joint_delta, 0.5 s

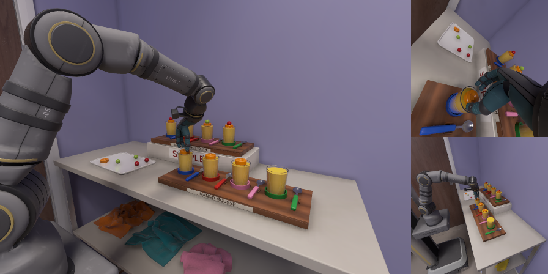R joints 32 18 21 90 33 64 -85, 505 -8 112, 1 0 -100, 50 86 0, 41, tips 13 13 104, 20 67 106, 5 66 105. Torso joints 440. Base. Camera -1 -400 283, 84 50 -21, 52 -86 0

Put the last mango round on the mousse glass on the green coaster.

R412418543580503407638508t500496500i500504500m500504500 B500500500
